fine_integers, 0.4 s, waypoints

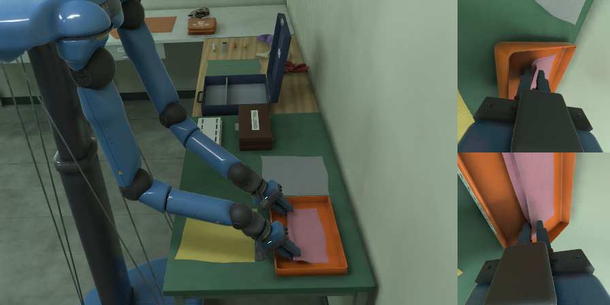R 591 -286 28, 71 0 -71, 71 0 71, 15. L 591 -84 28, 71 0 -71, 71 0 71, 16. Base. Camera 453 -1264 1070, -4 83 -56, 100 1 -5
59129,-28621,2821,17602,17576,7261,1521,59091,-8430,2769,17574,17609,7311,1556,0,0,0

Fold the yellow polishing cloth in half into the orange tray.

54107,-28113,9823,18448,18249,6322,1521,54301,-7909,9825,18475,18290,6328,1556,1,4,1
